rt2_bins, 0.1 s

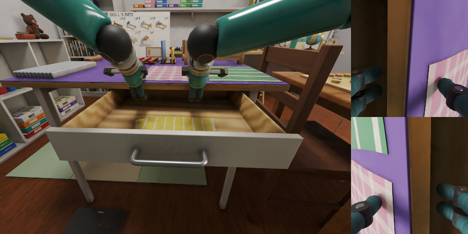R 703 -38 761, 79 0 -61, -61 -1 -79, 61, tips 0 -40 145, 12 38 147, -12 39 146. L 706 152 761, 79 1 -61, 61 1 79, 62, tips 0 41 146, 12 -39 147, -12 -39 147. Base. Head 3 29. Camera 184 5 917, 88 4 -48, 5 -100 0

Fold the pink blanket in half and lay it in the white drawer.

0 127 128 128 128 128 128 134 128 128 128 128 128 128 128 128 128 126 128 128 128 128 128 136 128 128 128 128 128 128 128 128 128 128 128 128 128 128
